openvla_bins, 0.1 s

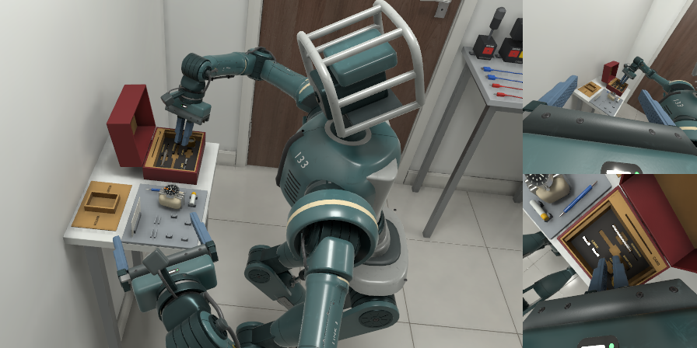R -218 -95 1343, -26 84 47, -88 -40 24, 12. L -160 92 756, -39 -56 73, 92 -28 27, 110. Base. Camera 946, 9 -72 -68

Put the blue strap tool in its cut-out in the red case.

124 135 120 123 141 144 28 128 128 128 128 128 128 255 128 128 128
